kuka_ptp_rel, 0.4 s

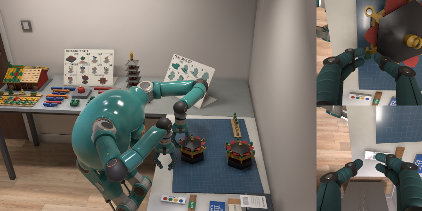R joints 100 77 -46 127 -75 104 -125, 406 -205 923, 0 0 -100, 94 35 0, 24, tips 0 -21 145, 12 20 146, -12 20 147. L joints 116 52 -69 124 97 -92 -62, 384 54 868, 1 0 -100, 94 35 1, 17, tips 0 17 146, 12 -16 147, -12 -17 147. Torso joints 355. Base. Camera 944 -1391 2008, -37 78 -50, 91 41 -3

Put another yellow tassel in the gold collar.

R: GRIP(23.8)
L: PTP_REL {A1 0.92, A2 0.05, A3 0.84, A4 0.07, A5 1.39, A6 -0.69, A7 0.40}
